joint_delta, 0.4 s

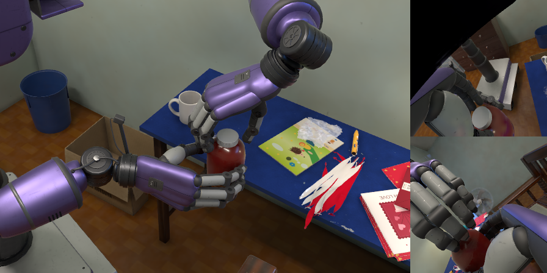R joints 45 -8 -83 82 -31 -38 156, 615 494 186, 7 98 -17, 100 -7 0, 96, tips 26 22 218, 36 144 219, 6 145 219, -22 141 212, -47 153 192. L joints 94 61 -89 90 125 -101 -102, 619 503 275, -1 2 -100, 71 70 1, 71, tips 27 -34 218, 37 -132 219, 7 -131 219, -22 -130 213, -48 -134 191. Torso joints 414. Camera 1274 -189 1132, -54 50 -67, 66 75 3

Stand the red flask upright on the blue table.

R500501500501499499500486t503539494i500480498m501488498r501494499l499503499 L500639498619488762836497t499500500i500503500m500501500r500500500l500499500
